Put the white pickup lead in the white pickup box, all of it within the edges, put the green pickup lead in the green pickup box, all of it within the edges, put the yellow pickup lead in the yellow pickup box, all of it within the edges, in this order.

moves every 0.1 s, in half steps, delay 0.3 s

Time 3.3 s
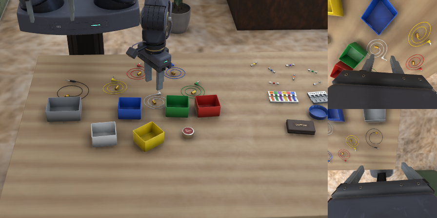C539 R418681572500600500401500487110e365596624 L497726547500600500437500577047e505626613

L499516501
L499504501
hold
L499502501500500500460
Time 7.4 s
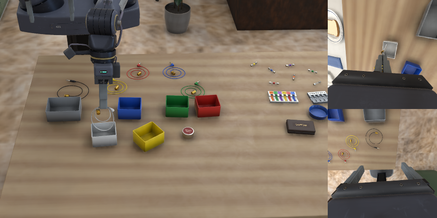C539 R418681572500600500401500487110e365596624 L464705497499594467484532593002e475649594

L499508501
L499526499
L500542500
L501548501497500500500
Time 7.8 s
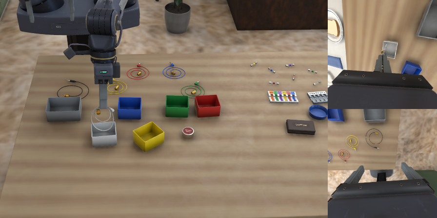C539 R418681572500600500401500487110e365596624 L464705497499595467484532593002e475649594

L499546501
L497546503
L497548503
L500548503
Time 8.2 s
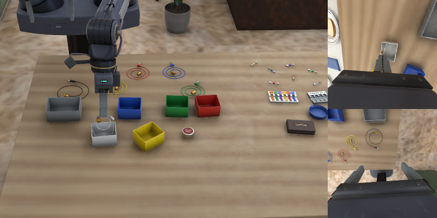C539 R418681572500600500401500487110e365596624 L464715496499594467484533593002e476652593

L501548501
L503544503
L503534503500498500511
hold
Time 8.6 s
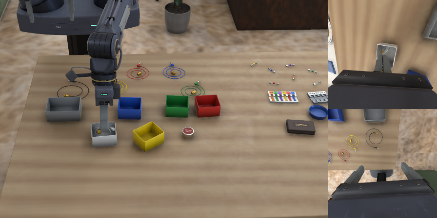C539 R418681572500600500401500487110e365596624 L463724496498594466484533593002e476656592

L500502503
hold
hold
hold
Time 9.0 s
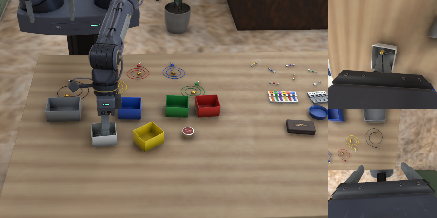C539 R418681572500600500401500487110e365596624 L464732496499594467483533593002e476660592

hold
hold
hold
L500466514
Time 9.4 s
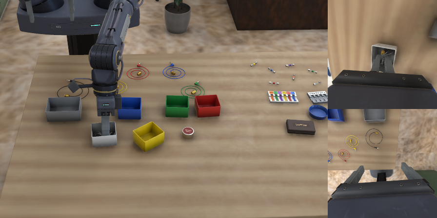C539 R418681572500600500401500487110e365596624 L464732496499594467484533593013e476660592

L503434528499498501533
L517420543503482506500
L533430554508464511500e544426530
L553458560510452516500
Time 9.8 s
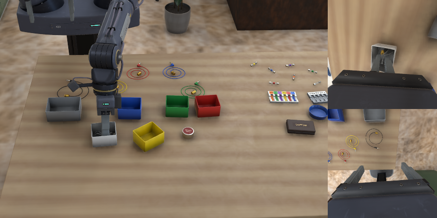C539 R418681572500600500401500487110e365596624 L464729497499594467483533593013e477657592

L571484567513446516500
L578496569514444517500
L580498570513442516500
L578500569513444513500
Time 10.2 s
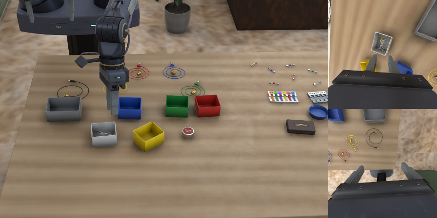C539 R418681572500600500401500487110e365596624 L472715509499596471455526586045e490636601

L577500567513444513500
L581500569514442511500
L578498569513442510500
L578498569513442507500
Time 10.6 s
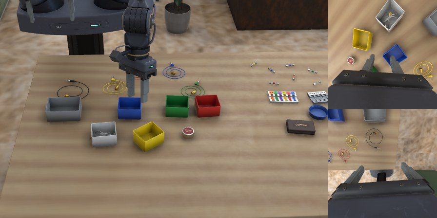C539 R418681572500600500401500487110e365596624 L488715522499598478425514564046e497629607

L578498569511442506500
L577500567511442506500
L577504567513442504500
L577508567513442504500
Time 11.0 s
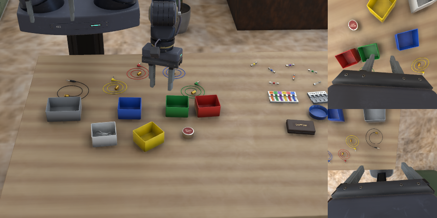C539 R418681572500600500401500487110e365596624 L507715538500599488402502521046e506622617

L573510563510448502500
L564514557508462500500
L550514546506480500500
L528508526503492500500
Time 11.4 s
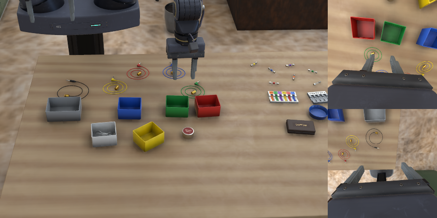C539 R418681572500600500401500487110e365596624 L522717550499600495402499482046e510620621

L510500510
hold
hold
hold
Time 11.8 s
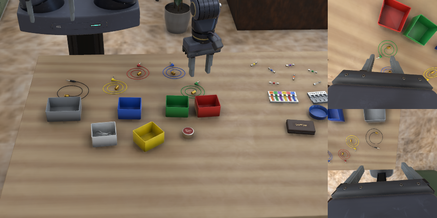C539 R418681572500600500401500487110e365596624 L534719560499600500407499464046e513620624

hold
hold
L496498501
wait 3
L496524501
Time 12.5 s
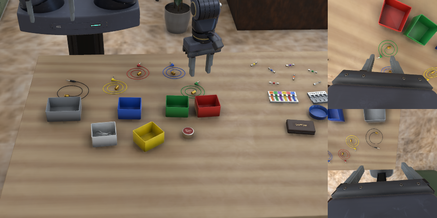C539 R418681572500600500401500487110e365596624 L534719560500600500407500464046e513620624

L496548501
L496560501
L499558501499498499500
L497546503
L497530503
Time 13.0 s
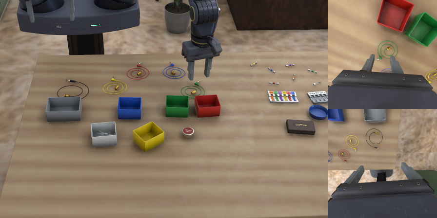C539 R418681572500600500401500487110e365596624 L533725560500600500407500464046e514622622

L499514501
hold
L500502500
L500502500500502500460
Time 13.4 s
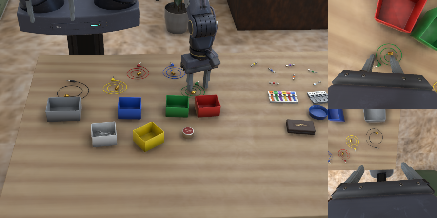C539 R418681572500600500401500487110e365596624 L533735560500600500407500463046e515627619

L500502500500502500460
L499502501500500500460
hold
L499502501499500499460
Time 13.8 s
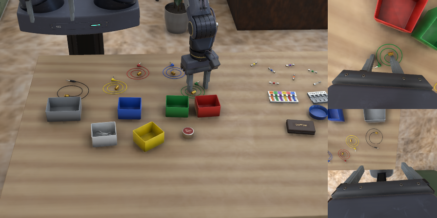C539 R418681572500600500401500487110e365596624 L533735560500600500407500464046e515627618

L500502500499500499471
hold
hold
hold
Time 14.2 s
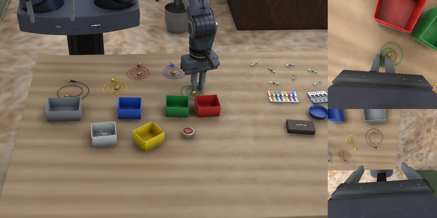C539 R418681572500600500401500487110e365596624 L533735560500600499407500464008e515627618

hold
hold
L500474503
L500448503500504500500
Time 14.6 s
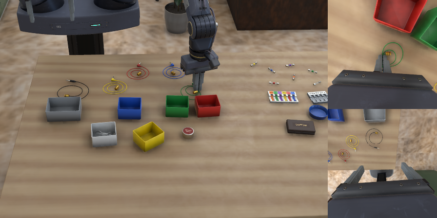C539 R418681572500600500401500487110e365596624 L533735560500600500407500463002e515627618

L499438501500522500500
L499444501500542500500
L499448501500554500500
L499450501500556500500
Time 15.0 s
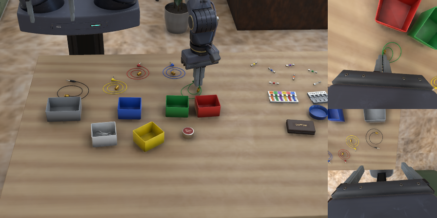C539 R418681572500600500401500487110e365596624 L533729560500600500406500466002e514624620

L499452501500554500500
L497450500500556500500
L494452494501556499500
L492454489500556500500
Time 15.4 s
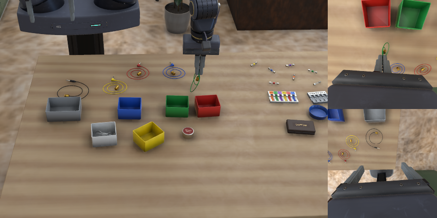C539 R418681572500600500401500487110e365596624 L533718560500600499400500506002e515620625

L486462480500554500500
L482468473500556500500
L476480467500556500500
L475488463500556500500
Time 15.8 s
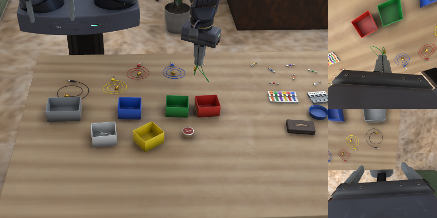C539 R418681572500600500401500487110e365596624 L532708558500600500411500547002e516618628

L475496463500554500500
L475498463499554499500
L474500462499556499500
L474500462500554500500
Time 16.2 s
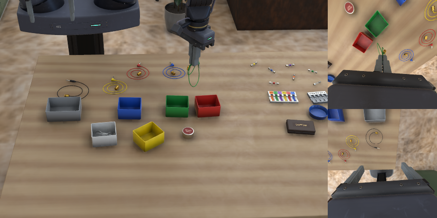C539 R418681572500600500401500487110e365596624 L527704550500600500438500579002e515621624

L475502460500556500500
L475502460500552500500
L472502460500536500500
L472502460499518499500
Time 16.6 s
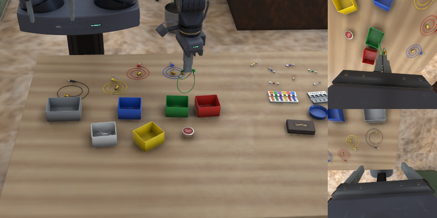C539 R418681572500600500401500487110e365596624 L522705541500600500476500597002e513627618

L482500476
hold
L499498501499500501500
hold
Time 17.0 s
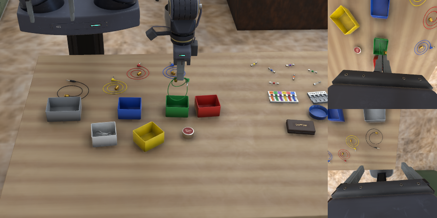C539 R418681572500600500401500487110e365596624 L516706532500600500499500600002e509634610

hold
hold
hold
hold
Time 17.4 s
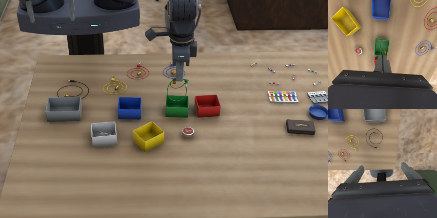C539 R418681572500600500401500487110e365596624 L516706532500600500499500600002e509635609

hold
hold
hold
hold
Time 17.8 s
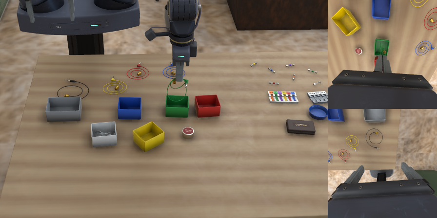C539 R418681572500600500401500487110e365596624 L516706532500600500499500600002e509635609

hold
hold
hold
hold
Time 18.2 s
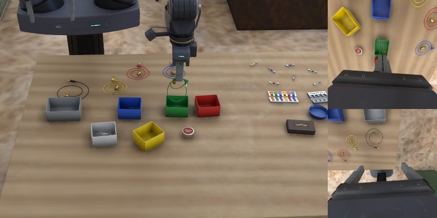C539 R418681572500600500401500487110e365596624 L516706532500600500499500600002e509635609

hold
hold
hold
hold
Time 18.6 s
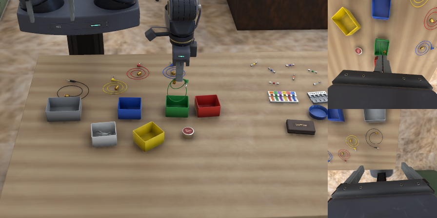C539 R418681572500600500401500487110e365596624 L516706532500600500499500600002e509635609

hold
hold
hold
hold
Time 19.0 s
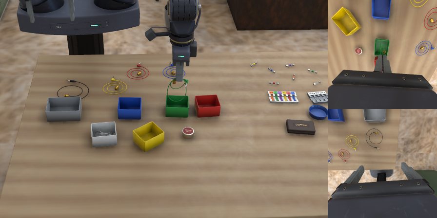C539 R418681572500600500401500487110e365596624 L516706532500600500499500600002e509635609

hold
hold
hold
hold
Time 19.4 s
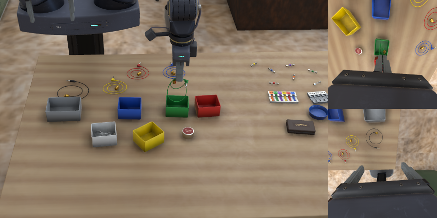C539 R418681572500600500401500487110e365596624 L516706532500600500499500600002e509635609

hold
hold
hold
hold
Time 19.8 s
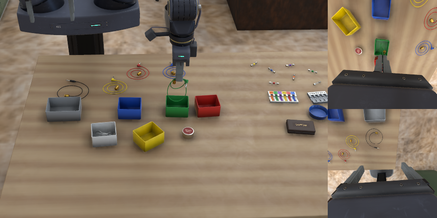C539 R418681572500600500401500487110e365596624 L516706532500600500499500600002e509635609

hold
hold
hold
hold
